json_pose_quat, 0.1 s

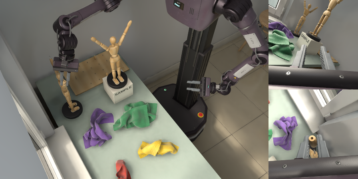R 762 -204 1182, 43 11 -90, 72 -63 27, 15. L 193 151 911, 64 -76 12, -72 -54 43, 30. Base. Camera 1091 573 2207, -41 -40 -82, -68 73 -2
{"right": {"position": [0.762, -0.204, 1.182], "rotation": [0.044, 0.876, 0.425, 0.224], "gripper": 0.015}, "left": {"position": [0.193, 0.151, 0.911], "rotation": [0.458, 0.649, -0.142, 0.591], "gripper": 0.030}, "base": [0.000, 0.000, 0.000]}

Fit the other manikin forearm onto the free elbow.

{"right": {"position": [0.761, -0.207, 1.177], "rotation": [0.037, 0.878, 0.424, 0.220], "gripper": 0.008}}
